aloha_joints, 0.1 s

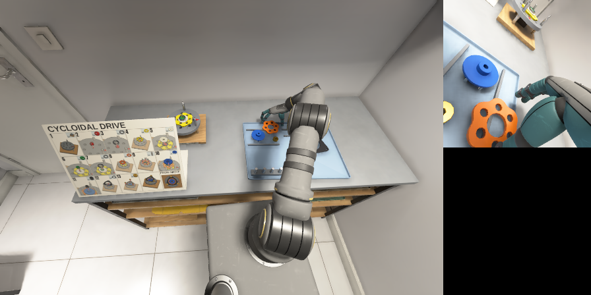R joints 21 58 -15 62 53 74 -117, 551 -151 52, 0 1 -100, 42 91 1, 81, tips 13 -9 104, 20 86 105, 5 88 105. Torso joints 531. Base. Head -6 57. Camera 10 151 691, 55 -6 -83, -10 -99 0
[0.361, 1.019, -0.261, 1.090, 0.923, 1.286, -2.037, 1.00, 0.013, -0.009, 0.104, 0.020, 0.086, 0.105, 0.005, 0.088, 0.105, 0.531, 0.000, 0.000, 0.000, -0.103, 0.987]

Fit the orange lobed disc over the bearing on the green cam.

[0.371, 1.017, -0.251, 1.111, 0.937, 1.270, -2.068, 1.00, 0.013, -0.009, 0.104, 0.020, 0.088, 0.104, 0.006, 0.089, 0.105, 0.531, 0.000, 0.000, 0.000, -0.103, 0.987]
